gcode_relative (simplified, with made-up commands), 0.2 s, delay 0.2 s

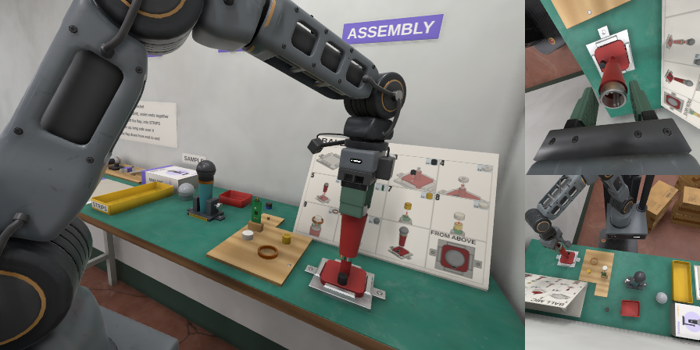R 388 -335 170, 0 -1 -100, 96 -27 0, 51. Base. Camera -63 -305 319, 92 31 -25, 34 -94 7

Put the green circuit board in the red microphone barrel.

G91 G1 X2.7 Y3.6 Z17.9 A-0.5 B0.1 C1.0 S50.6
